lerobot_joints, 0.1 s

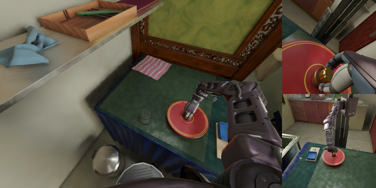R joints 75 47 -132 47 -33 78 27, 404 -370 98, 0 0 -100, -66 75 0, 38, tips 12 15 105, 20 65 106, 5 65 106, -8 34 50, -19 34 44. Torso joints 824. Base. Camera 127 -14 725, 61 -9 -78, -15 -99 0
{"j1.pos": 75.4, "j2.pos": 47.2, "j3.pos": -131.9, "j4.pos": 47.2, "j5.pos": -33.2, "j6.pos": 77.6, "j7.pos": 27.1, "grip.pos": 47, "thumb_x.pos": 12.0, "thumb_y.pos": 14.7, "thumb_z.pos": 104.6, "index_x.pos": 20.2, "index_y.pos": 64.5, "index_z.pos": 105.5, "middle_x.pos": 5.1, "middle_y.pos": 65.1, "middle_z.pos": 105.7, "ring_x.pos": -8.5, "ring_y.pos": 34.4, "ring_z.pos": 49.5, "little_x.pos": -18.7, "little_y.pos": 34.4, "little_z.pos": 44.3, "t1.pos": 824.0, "forward.pos": 0.0, "left.pos": 0.0, "turn_left.pos": 0.0}

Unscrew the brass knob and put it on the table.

{"j1.pos": 75.2, "j2.pos": 56.1, "j3.pos": -128.3, "j4.pos": 55.7, "j5.pos": -25.6, "j6.pos": 65.4, "j7.pos": 45.5, "grip.pos": 46, "thumb_x.pos": 12.1, "thumb_y.pos": 14.0, "thumb_z.pos": 104.6, "index_x.pos": 20.3, "index_y.pos": 65.1, "index_z.pos": 105.5, "middle_x.pos": 5.1, "middle_y.pos": 64.2, "middle_z.pos": 105.6, "ring_x.pos": -8.5, "ring_y.pos": 33.5, "ring_z.pos": 53.5, "little_x.pos": -17.7, "little_y.pos": 33.4, "little_z.pos": 47.7, "t1.pos": 823.4, "forward.pos": 0.0, "left.pos": 0.0, "turn_left.pos": 0.0}
